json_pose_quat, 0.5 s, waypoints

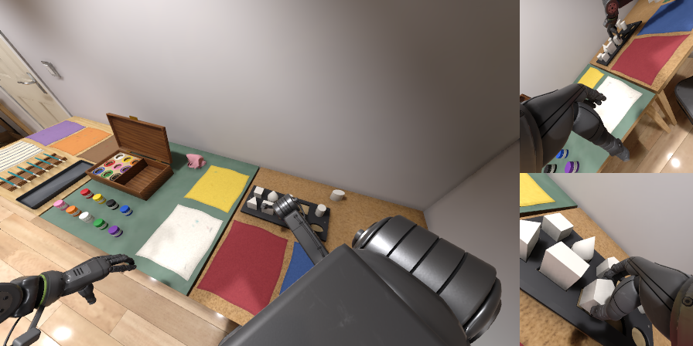R 394 -354 838, 0 0 -100, 58 -81 0, 37, tips 12 10 105, 20 60 105, 5 59 105, -8 36 47, -18 35 43. L 422 222 962, 0 0 -100, -34 94 0, 81, tips 13 10 103, 18 -89 104, 3 -90 105, -11 -90 102, -24 -88 86. Base. Camera 119 -43 1496, 58 -38 -72, -55 -84 0
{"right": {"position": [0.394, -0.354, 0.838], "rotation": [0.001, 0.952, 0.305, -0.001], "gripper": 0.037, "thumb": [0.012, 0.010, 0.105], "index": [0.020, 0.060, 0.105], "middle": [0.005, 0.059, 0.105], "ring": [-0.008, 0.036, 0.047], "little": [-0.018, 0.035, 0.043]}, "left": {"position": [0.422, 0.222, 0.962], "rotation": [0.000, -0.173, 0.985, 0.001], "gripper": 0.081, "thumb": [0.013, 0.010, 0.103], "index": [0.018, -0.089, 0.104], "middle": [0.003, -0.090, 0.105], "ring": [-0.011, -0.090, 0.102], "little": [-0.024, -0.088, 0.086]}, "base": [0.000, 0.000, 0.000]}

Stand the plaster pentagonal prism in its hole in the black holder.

{"right": {"position": [0.394, -0.354, 0.827], "gripper": 0.023, "thumb": [0.014, 0.026, 0.103], "index": [0.019, 0.053, 0.105], "middle": [0.005, 0.052, 0.103], "ring": [-0.009, 0.036, 0.047], "little": [-0.018, 0.034, 0.044]}, "left": {"middle": [0.003, -0.089, 0.105]}}
